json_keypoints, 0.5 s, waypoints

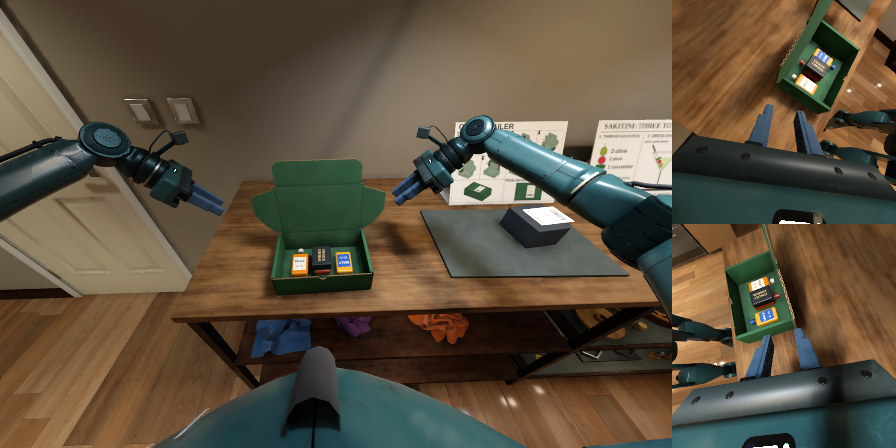R 578 -199 202, 4 68 -73, 99 -10 -4, 30. L 557 245 210, 16 -61 -78, -93 -35 8, 30. Base. Camera 113 -6 529, 75 -5 -66, -7 -100 0
{"right": {"points": [573.1, -280.1, 290.1, 553.2, -195.9, 203.2, 603.4, -201.2, 201.3]}, "left": {"points": [537.2, 317.8, 303.5, 533.2, 236.2, 212.1, 579.9, 253.9, 208.1]}, "base": [0.0, 0.0, 0.000]}

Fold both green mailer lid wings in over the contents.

{"right": {"points": [596.5, -245.7, 257.7, 575.6, -160.3, 173.3, 617.6, -160.4, 173.2]}, "left": {"points": [592.9, 303.3, 287.9, 570.9, 219.2, 202.0, 616.9, 220.5, 201.3]}, "base": [0.1, -0.2, 0.000]}
